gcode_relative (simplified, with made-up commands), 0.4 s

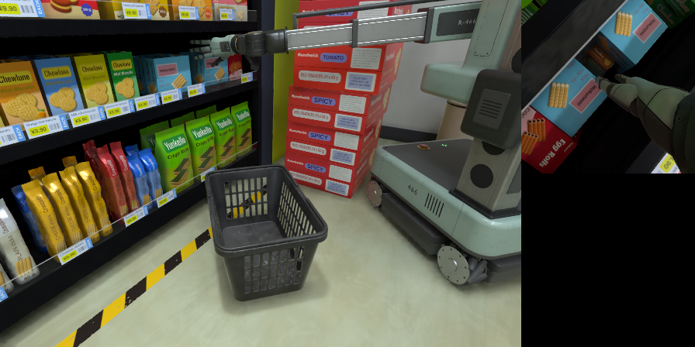R 519 823 629, 100 -1 4, 2 99 -14, 49, tips 69 88 87, 34 146 93, 6 157 97, -23 148 94. Camera -718 933 707, 87 -19 -46, -22 -98 0

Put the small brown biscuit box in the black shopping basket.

G91 G1 X10.9 Y21.9 Z-27.3 A8.3 B13.5 C-4.2 S49.3
